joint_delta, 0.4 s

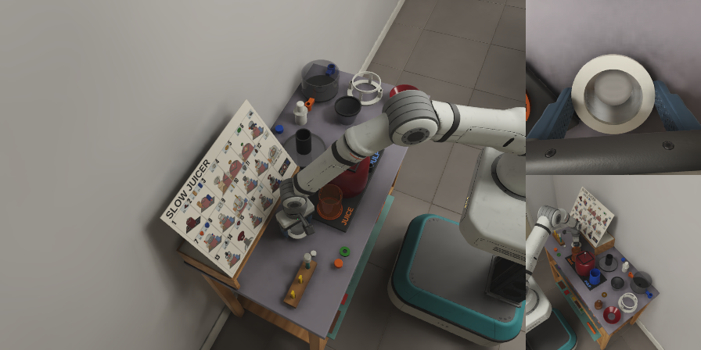R joints -30 62 79 0 39 62, 607 322 28, 0 0 -100, 52 85 0, 77. Torso joints 541. Camera 349 774 1177, 33 -43 -84, -89 -45 -12

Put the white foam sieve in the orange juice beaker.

R507398561500539520501
